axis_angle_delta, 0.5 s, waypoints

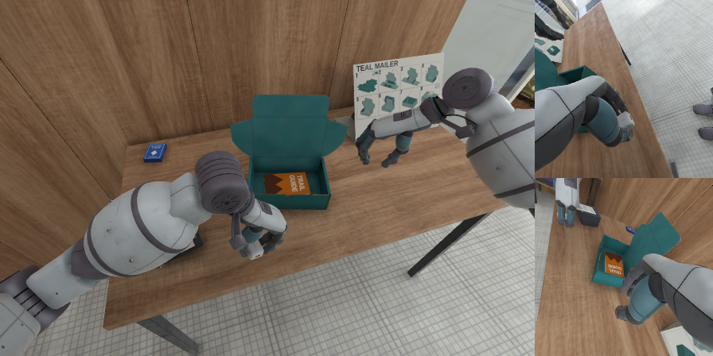R 707 -287 974, 1 0 -100, 32 95 1, 31, tips 21 32 153, 29 83 154, 6 84 155. L 463 43 895, -13 26 -96, -44 85 29, 31, tips 22 -32 153, 30 -84 155, 5 -83 155. Base. Head 2 48. Camera 191 4 1450, 67 3 -74, 4 -100 0

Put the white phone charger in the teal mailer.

right position: -0.1 0.0 0.0; gripper: 3.1; thumb: 0.0 0.0 0.0; middle: 0.0 -0.1 -0.1
left position: 9.0 -0.6 3.0; rotation: -0.46 -0.89 0.02 0.5; gripper: 1.6; thumb: 0.1 -1.1 -0.2; index: 0.0 0.7 -0.2; middle: 0.0 0.6 -0.2
base: 0.0 0.0 0.0
